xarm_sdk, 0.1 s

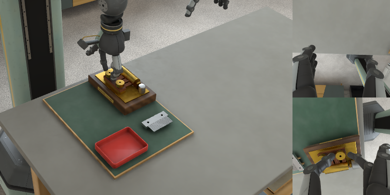R 405 19 82, -3 0 -100, -99 10 3, 32, tips 0 -26 145, 23 98 133, 0 24 147, -23 102 129. L 375 417 178, 0 0 -100, 0 -100 0, 126, tips 0 76 145, 23 -74 147, 0 -74 147, -23 -74 147. Base. Camera 1219 -528 830, -57 50 -65, 59 80 8
right.set_servo_cartesian([404.9, 19.3, 81.6, 178.5, 0.0, -95.8])
right.set_gripper_position(216)
right.move_thumb(0.0, -25.7, 144.6)
right.move_index(23.0, 98.4, 132.9)
right.move_middle(0.0, 24.1, 146.6)
right.move_ring(-23.0, 102.4, 129.4)
left.set_servo_cartesian([374.7, 416.9, 177.9, 179.9, 0.1, 0.0])
left.set_gripper_position(850)
left.move_thumb(0.0, 75.7, 144.9)
left.move_index(23.0, -74.1, 146.5)
left.move_middle(0.0, -74.1, 146.5)
left.move_ring(-23.0, -74.1, 146.5)
base.move(0.0, 0.0, 0.0)

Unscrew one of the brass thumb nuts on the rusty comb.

right.set_servo_cartesian([406.1, 18.2, 80.9, 176.5, -0.6, -124.8])
right.set_gripper_position(212)
right.move_thumb(0.0, -25.4, 144.6)
right.move_index(23.0, 102.4, 128.9)
right.move_middle(0.0, 23.6, 146.9)
right.move_ring(-23.0, 102.4, 129.6)
left.set_servo_cartesian([374.7, 416.7, 177.8, 179.9, 0.1, 0.0])
base.move(0.0, 0.1, 0.0)
